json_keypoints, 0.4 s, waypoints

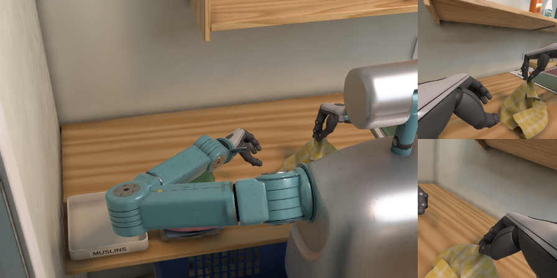R 474 -16 163, 5 34 -94, 99 9 9, 0, tips 14 38 125, 21 47 125, 5 48 125. L 430 170 157, 1 -67 -74, -98 13 -13, 34, tips 15 -22 124, 21 -71 125, 4 -71 125. Base. Camera -742 553 1234, 75 -16 -64, -20 -98 1
{"right": {"points": [468.0, -57.7, 275.4, 464.6, -17.2, 162.1, 484.4, -15.4, 163.9], "thumb": [14.0, 38.3, 124.6], "index": [21.2, 47.0, 124.5], "middle": [5.3, 47.8, 125.5]}, "left": {"points": [429.3, 250.5, 245.9, 404.0, 173.7, 153.3, 456.8, 166.5, 160.4], "thumb": [15.4, -22.4, 124.5], "index": [21.0, -71.4, 125.3], "middle": [4.2, -71.1, 125.2]}, "base": [0.0, 0.0, 0.000]}

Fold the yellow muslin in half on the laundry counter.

{"right": {"points": [468.2, -57.5, 275.0, 464.7, -17.0, 161.6, 484.5, -15.3, 163.4], "thumb": [19.7, 73.0, 107.2], "index": [17.9, 25.9, 112.8], "middle": [4.9, 36.4, 118.7]}, "left": {"points": [447.3, 215.9, 242.8, 411.0, 147.6, 147.0, 465.2, 139.5, 147.9], "thumb": [15.6, -21.8, 124.7], "index": [21.1, -71.0, 125.7], "middle": [4.1, -71.9, 126.0]}, "base": [0.1, 0.1, 0.000]}
